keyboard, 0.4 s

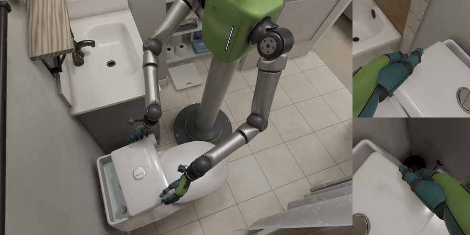R -140 1038 395, 2 71 -70, -57 59 58, 19, tips 69 88 87, 31 117 117, 5 125 123, -19 118 117, -44 100 102. L -16 1046 202, -71 66 25, 6 -29 95, 20, tips 69 -87 86, 30 -116 118, 3 -129 122, -22 -122 115, -43 -98 102. Camera 1364, 3 88 47, 100 -3 0

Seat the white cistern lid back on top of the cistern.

R> a12 r2 s3 k1 e1 l1 x17 index 0 -1 0 middle 1 -1 1 ring 0 -1 1 little 2 -2 0 L> a11 r2 s9 x16 middle 1 1 -1 ring 1 1 1
